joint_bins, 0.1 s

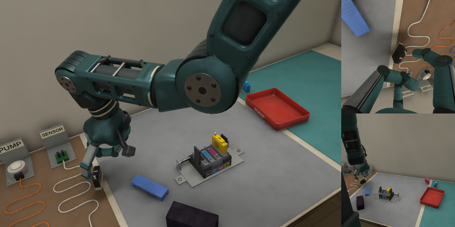R joints -40 19 71 -11 -107 -33, 395 270 66, 11 32 -94, 30 89 34, 60, tips 0 30 106, 36 21 153, -37 21 153. Torso joints 823. Base. Camera -112 287 541, 75 -31 -59, -43 -90 -7

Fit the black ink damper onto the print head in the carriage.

128 129 121 128 134 129 103 128 128 128 128 128 128 128 128 128 128 128 128 128
